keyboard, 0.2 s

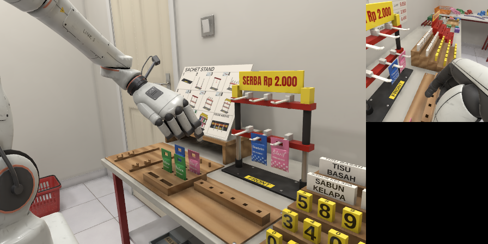R 5 212 753, 40 87 29, 59 0 -81, 38, tips 21 25 176, 22 107 178, 9 62 106, -14 57 93, -31 55 85. Base. Camera 376, -1 22 97, 100 7 0

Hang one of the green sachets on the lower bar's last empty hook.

> a44 f1 w23 j1
